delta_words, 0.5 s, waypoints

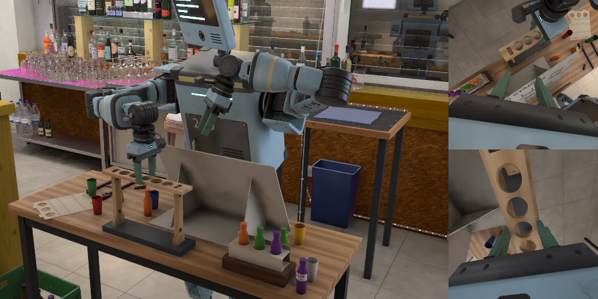R -241 575 1487, 0 100 0, -52 0 -86, 54. L -58 417 1499, -41 90 -11, -26 0 97, 50. Base. Camera 791, 0 31 95, 100 -1 0

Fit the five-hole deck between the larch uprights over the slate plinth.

R right 1 down 89 away 1 close 10 B500500500
